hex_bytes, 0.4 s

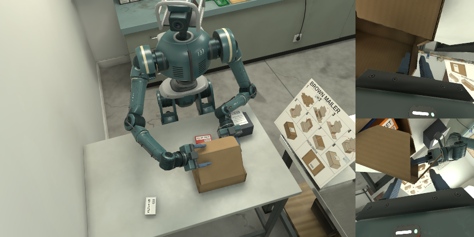R 46 1089 706, 79 45 41, -21 -43 88, 74. L 200 1162 769, 26 41 -88, 95 3 30, 25. Base. Camera 1284, -6 76 65, 100 8 0

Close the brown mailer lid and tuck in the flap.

80080080080080080054278A8CC6359B69D3A5FAD4800800800
